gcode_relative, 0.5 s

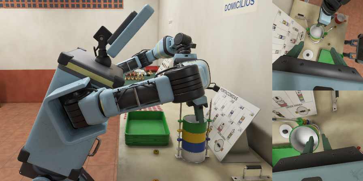R 529 -67 217, 21 1 -98, 3 -100 0, 28. L 518 112 372, 1 -53 -85, -100 -1 0, 90. Base. Camera 189 -928 580, 7 97 -25, 100 -7 0

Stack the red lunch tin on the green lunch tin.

T1 G91 G1 X0.2 Y-31.9 Z26.5
